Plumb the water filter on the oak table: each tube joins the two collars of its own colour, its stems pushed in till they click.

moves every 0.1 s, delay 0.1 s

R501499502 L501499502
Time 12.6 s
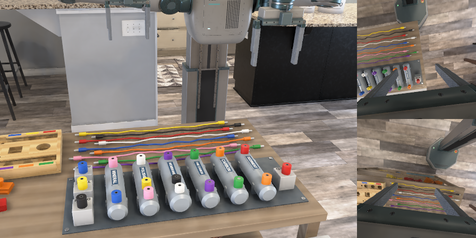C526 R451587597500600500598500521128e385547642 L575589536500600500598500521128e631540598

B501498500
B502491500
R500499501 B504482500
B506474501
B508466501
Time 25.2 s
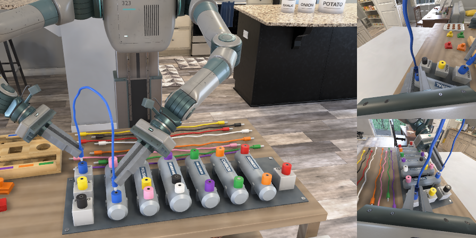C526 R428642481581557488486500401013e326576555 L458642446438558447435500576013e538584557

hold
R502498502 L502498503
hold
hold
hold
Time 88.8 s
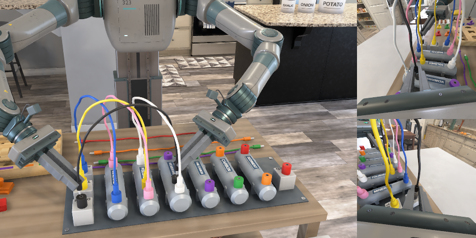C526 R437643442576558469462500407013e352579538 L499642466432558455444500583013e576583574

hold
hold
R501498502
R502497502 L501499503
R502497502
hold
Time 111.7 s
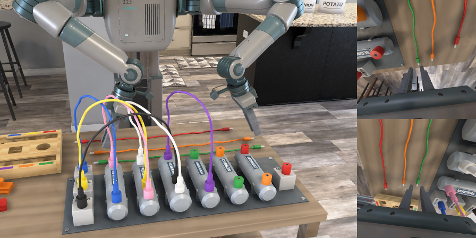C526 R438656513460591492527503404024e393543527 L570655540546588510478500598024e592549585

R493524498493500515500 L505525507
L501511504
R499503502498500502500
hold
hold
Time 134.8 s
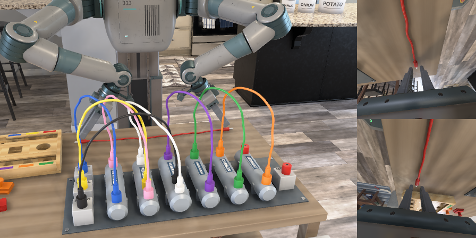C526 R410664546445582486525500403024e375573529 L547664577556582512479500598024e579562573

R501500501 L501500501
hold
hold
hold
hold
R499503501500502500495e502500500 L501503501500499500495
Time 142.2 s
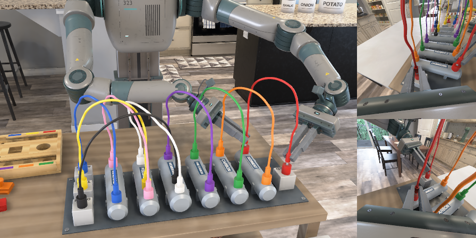C526 R556646511581548467462501408013e416612541 L582646484438557446435500576013e602579599

hold
hold
hold
hold
R499507501 L498509502
R498514501 L498515502
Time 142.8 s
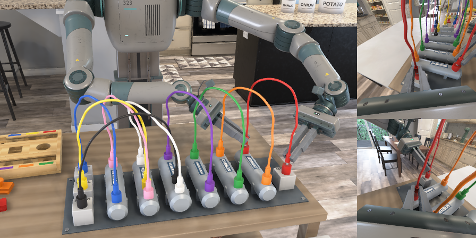C526 R556646511581548467462500408013e416613542 L582646484438557446435500576013e602580599

R498519501 L498520502
R498520501 L498520502
R499518501 L498520502
R499516501 L498518502
R499509501e502492495 L498507501
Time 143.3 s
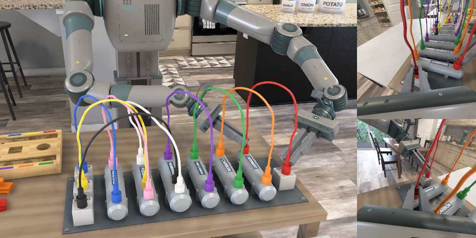C526 R556649511583545466462500408013e416616544 L582649484438555445434501575013e600583598

R498503501 L498501501
R498499501 L498498501
R498498501 L498496502
R498497501
hold
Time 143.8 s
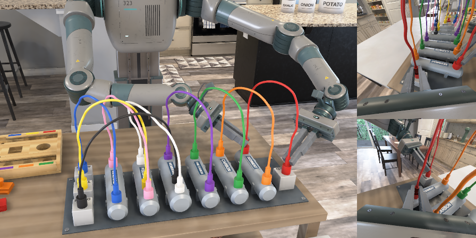C526 R556649511581548467462500407013e416614542 L582649484438557447435500576013e601582598

hold
hold
hold
R498497501500500500511 L498496502500500500511
hold
hold
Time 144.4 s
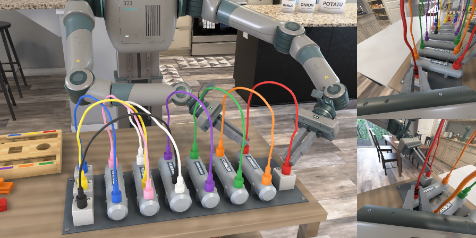C526 R556649511581548467462501407013e416613542 L582649484438558447434500576013e601581599

hold
R498499502 L501499502
R493497504 L504496505
R486492508 L509491511
R476486512 L515485519
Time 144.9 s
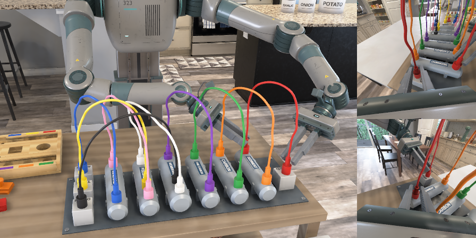C526 R555648511581548467462501407024e415613541 L582648485438558447435500576024e601581599

R469479518 L520478527e516486520
R464473525 L524472534e520481529
R463469529 L523469539e523480533
R464467532 L520467541e522479539
R469469531 L515469540
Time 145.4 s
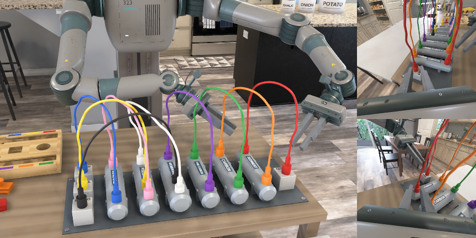C526 R544640519581548467462501408024e404613540 L591639495438558446434500575024e609574610

R476472527 L511472533
R483480521 L506479525
R490488512 L502488515
R495494506
hold
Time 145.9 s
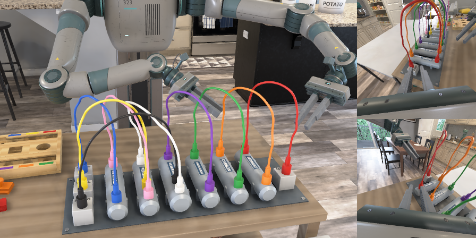C526 R534630529581548467462500408024e396612539 L595630508438558446434500575024e616568624

hold
hold
hold
hold
hold
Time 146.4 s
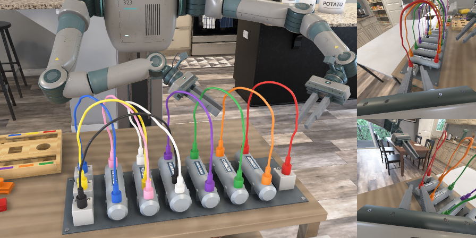C526 R534629529581548467462501407024e396612539 L595629508438558447434500576024e616568624

hold
hold
hold
hold
hold
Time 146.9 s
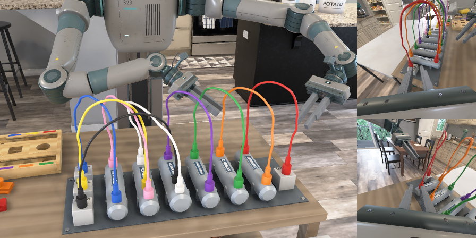C526 R534630529581548467462501407024e396612539 L595629508438558447435500576024e616568624

done
